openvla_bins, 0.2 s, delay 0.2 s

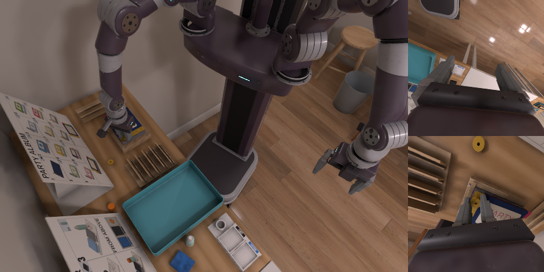R -314 0 1057, -5 54 84, -95 -28 12, 22. L 362 117 732, -6 55 84, 82 50 -27, 94. Base. Camera 1765, 6 -55 -83

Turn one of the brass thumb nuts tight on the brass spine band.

128 128 128 127 127 129 101 128 128 128 128 128 128 255 128 128 128
